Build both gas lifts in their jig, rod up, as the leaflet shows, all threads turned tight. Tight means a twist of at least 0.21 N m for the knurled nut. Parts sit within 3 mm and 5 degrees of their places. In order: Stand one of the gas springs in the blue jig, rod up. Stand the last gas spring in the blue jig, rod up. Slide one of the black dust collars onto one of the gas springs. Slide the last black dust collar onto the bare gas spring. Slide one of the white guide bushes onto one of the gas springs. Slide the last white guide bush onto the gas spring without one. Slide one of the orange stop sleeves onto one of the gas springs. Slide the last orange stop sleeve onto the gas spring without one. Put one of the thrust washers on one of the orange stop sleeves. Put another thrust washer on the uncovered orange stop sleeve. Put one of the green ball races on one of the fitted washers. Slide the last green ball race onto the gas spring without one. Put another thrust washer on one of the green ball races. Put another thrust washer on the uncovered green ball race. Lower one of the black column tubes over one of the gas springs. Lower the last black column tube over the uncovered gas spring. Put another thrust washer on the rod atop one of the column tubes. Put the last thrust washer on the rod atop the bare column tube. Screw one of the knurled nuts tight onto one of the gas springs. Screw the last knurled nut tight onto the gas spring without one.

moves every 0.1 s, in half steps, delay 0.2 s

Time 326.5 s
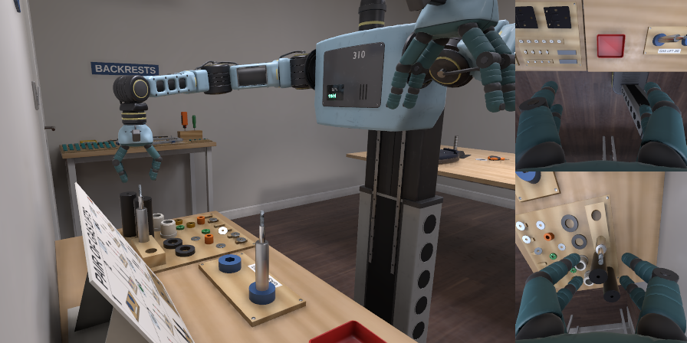C512 R422549470500600500407500463052t519466631i519534631m481534631r481466631e468483530 L562499363500600500448500585112t519566631i519434631m481434631r481566631e630478363

R502598501t500505500i500495500m500495500r500505500
R503584502t500506500i500495500m500495500r500505500
R503560502t500506500i500495500m500494500r500505500
R501540503t500506500i500495500m500494500r500505500
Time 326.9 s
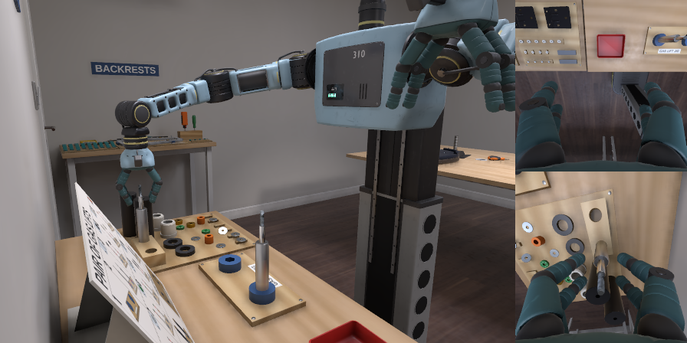C512 R422563470500600501407501463042t519471631i519529631m481529631r481471631e469489527 L562499363500600500448500585112t519566631i519434631m481434631r481566631e630478363

Rt500506500i500495500m500494500r500505500
R501508503t500506500i500495500m500494500r500505500
Rt500506500i500495500m500494500r500505500
Rt500506500i500495500m500494500r500505500
